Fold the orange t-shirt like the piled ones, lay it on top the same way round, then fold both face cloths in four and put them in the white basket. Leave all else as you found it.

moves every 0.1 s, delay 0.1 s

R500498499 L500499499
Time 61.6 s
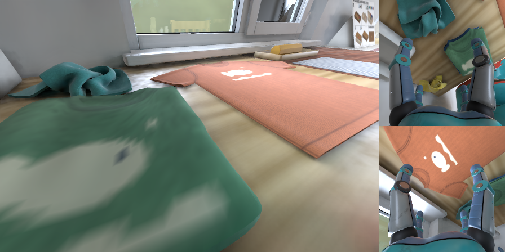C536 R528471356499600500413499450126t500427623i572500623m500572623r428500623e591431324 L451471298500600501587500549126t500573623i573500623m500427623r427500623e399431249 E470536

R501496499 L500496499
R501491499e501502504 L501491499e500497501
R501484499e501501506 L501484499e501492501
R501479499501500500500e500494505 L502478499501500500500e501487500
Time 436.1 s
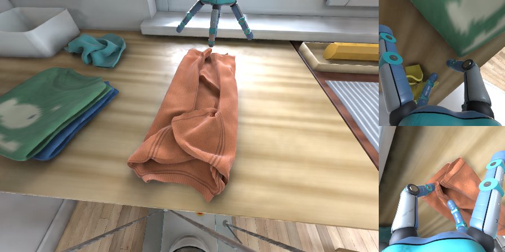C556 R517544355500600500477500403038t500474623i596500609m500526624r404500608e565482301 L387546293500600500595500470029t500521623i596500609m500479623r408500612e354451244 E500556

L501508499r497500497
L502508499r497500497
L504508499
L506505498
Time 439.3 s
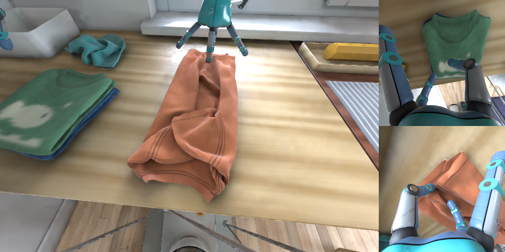C556 R517554351500600499477499403038t500474623i596500609m500526624r404500608e565487299 L420526309500600499589500545035t500524623i596500609m500476623r407500611e363452266 E500556

R500502499 L527495509500484500500
R500502499 L528495509500485500500
R500502499 L529495509500485500500
R500501499 L529496508500485501500t500501500
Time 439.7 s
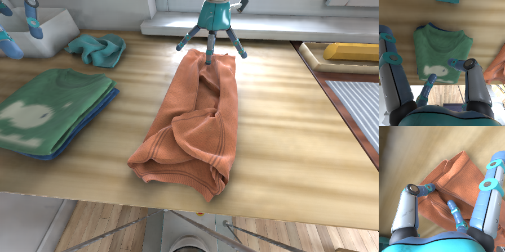C556 R516555351500600499477499403038t500474623i596500609m500526624r404500608e564488299 L432525313500600500576500565035t500524623i596500609m500476623r407500611e370454276 E500556

R500501499 L527497507501486501500
L523498506501488500500e517499516
R500500499 L517498504500491500500e513499512
L513498502500494500500
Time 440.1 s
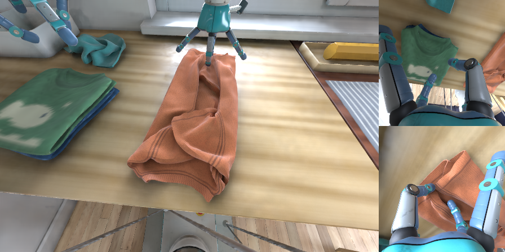C556 R516556351500600499477499403038t500474623i596500609m500526624r404500608e564488299 L443524316500600500562500579036t500525623i596500609m500476623r407500611e378455285 E500556

L507499501
L502499500500499500500
hold
hold
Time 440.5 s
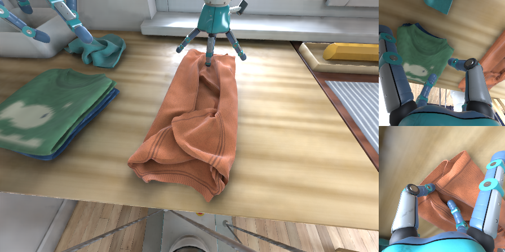C556 R516556351500600499477499403038t500474623i596500609m500526624r404500608e564488299 L445524317500600500558500581036t500525623i596500609m500476623r407500611e381455287 E500556

hold
R500500499
R500501499t500499499 L500499499
R500502499
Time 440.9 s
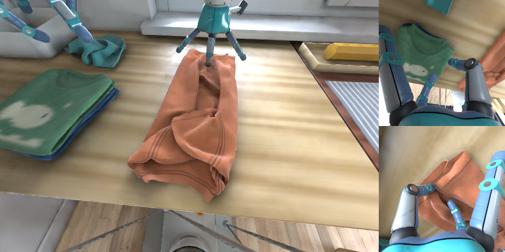C556 R516557351500600499477499403038t500474623i596500609m500526624r404500608e564488299 L445524317500600500558500581036t500525623i596500609m500476623r407500611e381455287 E500556

hold
hold
Rt500499501
R500501499m500501499
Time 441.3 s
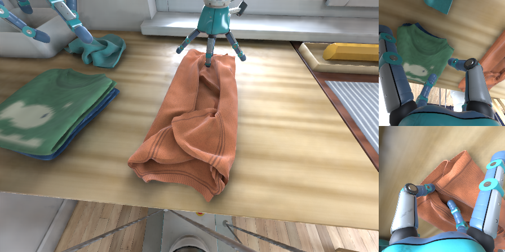C556 R516557351500600499477499403039t500474622i596500609m500526623r404500608e564489299 L445524317500600500558500581036t500525623i596500609m500476623r407500611e381456287 E500556

hold
Rt500499501
R500501499
Rt500501500m500496499
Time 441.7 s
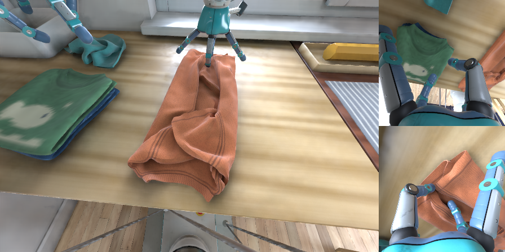C556 R516557351500600499477499403039t500474622i596500609m500527623r404500608e564489299 L445524317500600500558500581036t500525623i596500609m500476623r407500611e381456287 E500556

Rt500506498i498500502m500490497r504500503
Rt500510496i495500505m500484494r505500504
Rt500508497i493500505m500488495r505500504
Rt500503500i494500505m500496499r505500504
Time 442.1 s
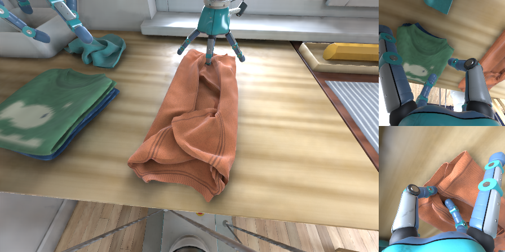C556 R516557351500600499477499403020t500481620i593500611m500515619r407500611e563489299 L445524317500600500558500581036t500525623i596500609m500476623r407500611e381456287 E500556

R500499499t500499502i495500504m500502503r505500504
Rt500498502i494500504m500504503r506500504
Rt500498502i499500501m500504503r506500504
Ri502500499r503500502
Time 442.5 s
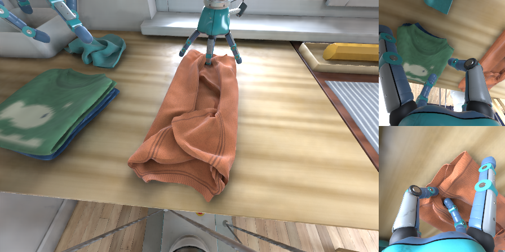C556 R516557351500600499477499403020t500482620i586500617m500516620r413500616e563489299 L445524317500600500558500581036t500525623i596500609m500476623r407500611e381456287 E500556

Rt500498502r499500500
Ri502500498m500502501r497500498
Rt500496502i503500497m500503501r495500497
R500500498t500495502i504500497m500504501r493500494
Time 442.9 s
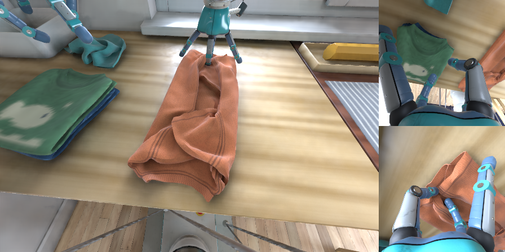C556 R516557351500600499477499403021t500483621i588500616m500518622r413500616e563489299 L445524317500600500558500581036t500525623i596500609m500476623r407500611e381456287 E500556

R500501497i510500492m500505501r492500493
Rt500497502i506500495m500502501r496500497
R500501498t500499501i506500495m500499500r495500496
R500501497499500500500t500505498i502500498m500489496r497500497
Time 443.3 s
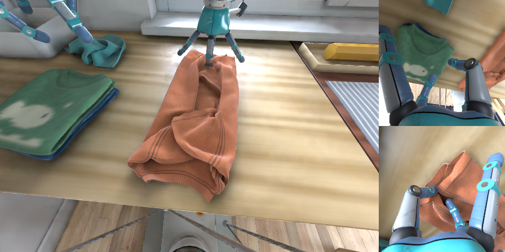C556 R516557351500600499477499403025t500481622i593500611m500520622r407500612e564489299 L445524317500600500558500581036t500525623i596500609m500476623r407500611e381456287 E500556

Rt500514493i499500500m500477488r501500501
R500501497t500522487i496500503m500469478r504500503
Rt500522485i495500504m500471476r505500504
R500499498t500518487i495500504m500476480r505500504
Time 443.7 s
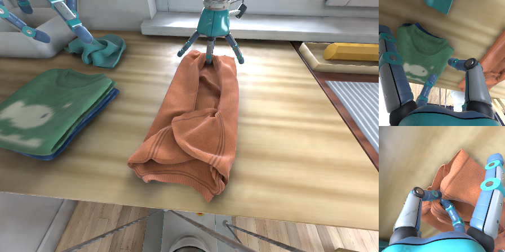C556 R516558350500600498477499403000t500491617i592500612m500505615r409500613e564489298 L445524317500600500558500581036t500525623i596500609m500476623r407500611e381456287 E500556

R500500498t500518487i495500504r505500504
R500501498t500519486i494500504m500475479
R500502497t500521485i494500504m500475478r503500502
Rt500522485i494500504m500474478
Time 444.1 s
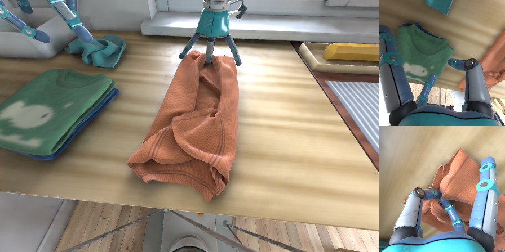C556 R516558350500600499477499403000t500491618i586500617m500504615r414500617e564489298 L445524317500600500558500581036t500525623i596500609m500476623r407500611e381455287 E500556

R500501497t500523484i495500503m500473477
R500502497r501500501
R500502496t500524482m500471475r502500501
Rm500471474r501500501
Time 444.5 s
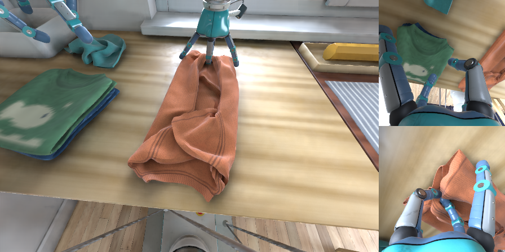C556 R516558349500600499477499403000t500491620i580500620m500504617r415500618e565489299 L445524317500600500558500581036t500525623i596500609m500476623r407500611e381456287 E500556

R500502496t500525481i498500501m500470473
Rt500525480m500470472r498500498
Rm500470471
Rt500525479
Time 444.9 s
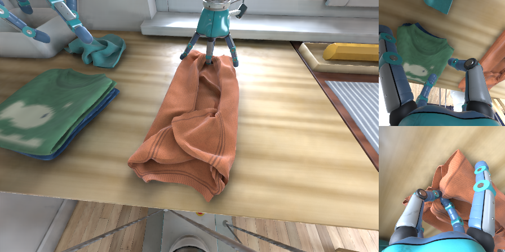C556 R516558349500600499477499403000t500492621i579500621m500504619r418500619e566489299 L445524317500600500558500581036t500525623i596500609m500476623r407500611e381456287 E500556

R500502497
Ri499500500
hold
Ri499500500
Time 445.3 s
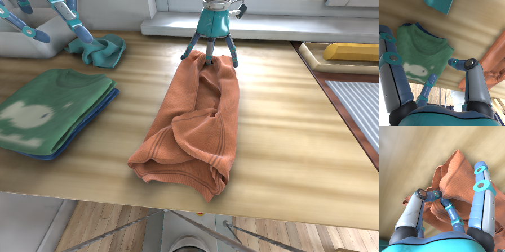C556 R516558349500600499477499403000t500492621i578500621m500505619r420500620e566489299 L445524317500600500558500581036t500525623i596500609m500476623r407500611e381456287 E500556

Ri498500501
hold
Ri498500501
hold
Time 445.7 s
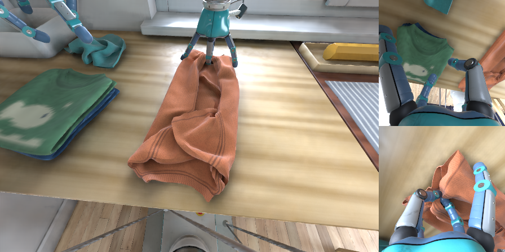C556 R516558349500600499477499403000t500492621i576500622m500505619r420500620e566489299 L445524317500600500558500581036t500525623i596500609m500476623r407500611e381456287 E500556

hold
R500496498500500500500
R500493496m500469470
R500489495
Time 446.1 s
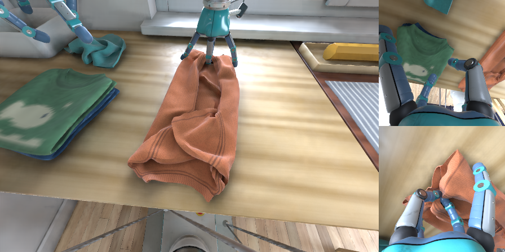C556 R516557348500600499477499403000t500492621i576500622m500504619r420500620e566489299 L445524317500600500558500581036t500525623i596500609m500476623r407500611e381455287 E500556

R499484494500499500500
R498480491
R498478488
R498478487
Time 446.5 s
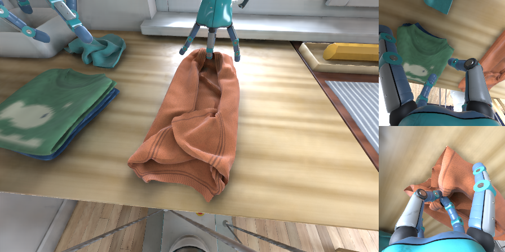C556 R515550345500600499478499402000t500492621i576500622m500504619r420500620e570487299 L445524317500600500558500581036t500525623i596500609m500476623r407500611e381455287 E500556

R497479485
R497481483
R497484482
R496486481
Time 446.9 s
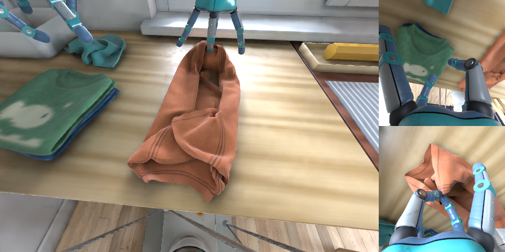C556 R514542339500600499478499402000t500492621i576500622m500504619r420500620e574484300 L445524317500600500558500581036t500525623i596500609m500476623r407500611e381455287 E500556

R496486481
R496487480
R496489478
R496491479
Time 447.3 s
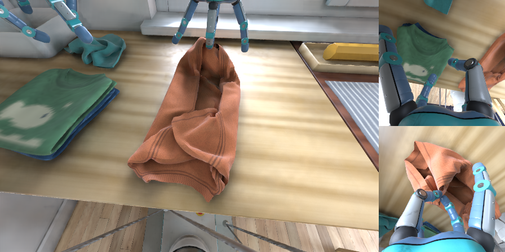C556 R512537331500600499478499402000t500492621i576500622m500504619r420500620e577483300 L445524317500600500558500581036t500525623i596500609m500476623r407500611e381455287 E500556

R497492482
R497495485
R498497489
R499498493
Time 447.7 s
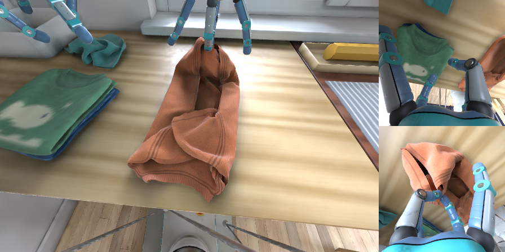C556 R510535324500600499478499402000t500492621i576500622m500505619r420500620e579483300 L445524317500600500558500581036t500525623i596500609m500476623r407500611e381455287 E500556

hold
R500498499
hold
hold
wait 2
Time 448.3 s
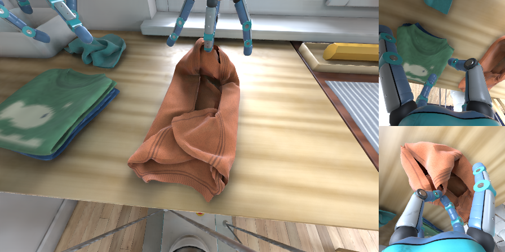C556 R510534323500600499478499402000t500492621i576500622m500505619r420500620e579483300 L445524317500600500558500581036t500525623i596500609m500476623r407500611e381455287 E500556

hold
hold
hold
hold
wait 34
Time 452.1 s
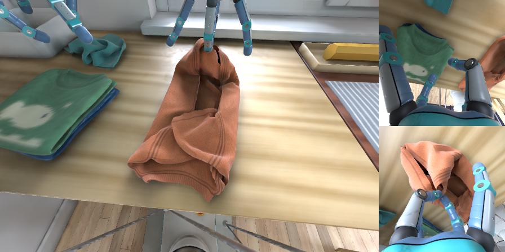C556 R510534323500600499478499402000t500492621i576500622m500505619r419500620e579483300 L445524317500600500558500581036t500525623i596500609m500476623r407500611e381455287 E500556

hold
hold
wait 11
R500499503
R501500507
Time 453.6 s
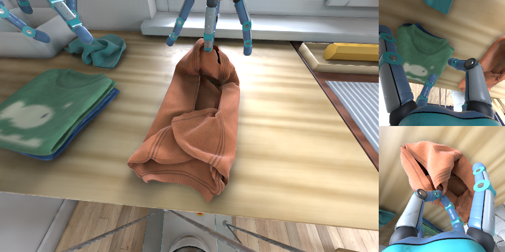C556 R510534323500600499478499402000t500492621i576500622m500505619r419500620e579483300 L445524317500600500558500581036t500525623i596500609m500476623r407500611e381455287 E500556

R502500511501500500500
R503501513
R503503516
R503504519
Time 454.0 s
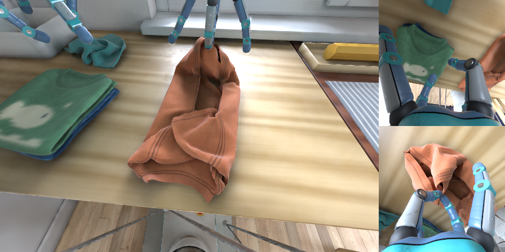C556 R511535327500600500478500402000t500492621i576500622m500505619r419500620e578483300 L445524317500600500558500581036t500525623i596500609m500476623r407500611e381455287 E500556

R504505519501501500500
R504506518
R503507517
R503507517
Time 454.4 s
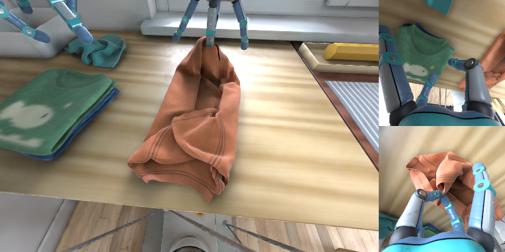C556 R513538336500600500477500403000t500492621i576500622m500505619r419500620e576483300 L445524317500600500558500581036t500525623i596500609m500476623r407500611e381455287 E500556

R504509516
R504511515
R503513514
R503514514
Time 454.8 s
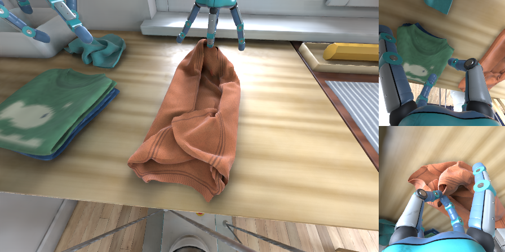C556 R514543343500600500477500403000t500492621i576500622m500505619r419500620e573484300 L445524317500600500558500581036t500525623i596500609m500476623r407500611e381455287 E500556

R502515512
R502515510501500500500
R502514508
R502512506
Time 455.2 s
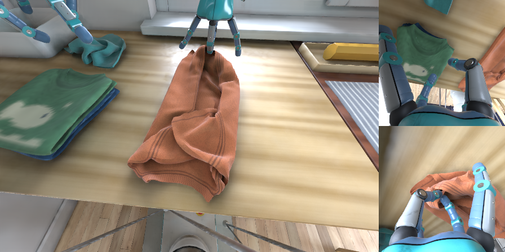C556 R516550348500600500477500403000t500492621i576500622m500505619r418500620e568487300 L445524317500600500558500581036t500525623i596500609m500476623r407500611e381455287 E500556

R501510504
R500507502
R500503501
hold
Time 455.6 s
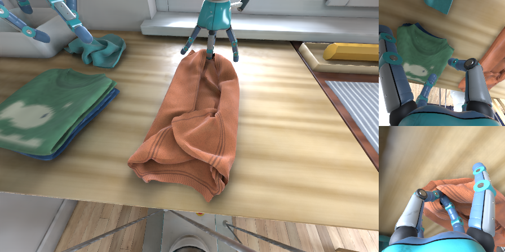C556 R516555351500600500477500403000t500492621i576500622m500505619r418500620e566489299 L445524317500600500558500581036t500525623i596500609m500476623r407500611e381455287 E500556

hold
hold
hold
hold
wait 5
